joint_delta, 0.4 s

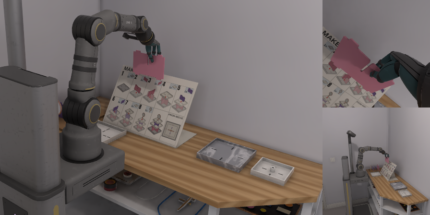R joints -10 2 -2 97 -10 34 16, 551 63 349, 18 2 -98, 98 -3 18, 0, tips 13 33 103, 18 43 106, 3 43 105. Torso joints 568. Base. Camera -763 -842 736, 79 51 -36, 56 -83 6

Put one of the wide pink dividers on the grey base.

R616525435460744521177500t509544462i495461467m502481487 B500500500
